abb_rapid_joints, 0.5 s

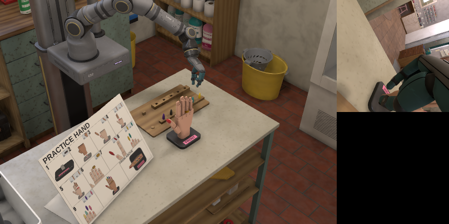R joints -30 51 15 78 -75 56 84, 558 250 147, 9 -36 -93, 99 -8 13, 6, tips 13 26 104, 13 53 105, 5 37 62. Torso joints 592. Base. Camera 1618 -879 1251, -57 52 -63, 67 74 0
MoveAbsJ [-30.2,51.1,14.5,77.6,-74.6,56.5,84.4], vmax, fine, tool0;
g_MoveTo 6.2;
Set_thumb [12.5,26.1,104.1];
Set_index [13.1,52.9,105.4];
Set_middle [5.4,36.9,61.9];
Set_torso [592.1];
Set_base [0.0,0.0,0.0];

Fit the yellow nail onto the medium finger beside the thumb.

MoveAbsJ [-40.7,69.9,13.2,58.6,-74.4,64.9,84.6], vmax, fine, tool0;
g_MoveTo 6.4;
Set_thumb [12.9,26.6,104.1];
Set_index [12.9,52.5,105.4];
Set_middle [5.3,36.9,61.6];
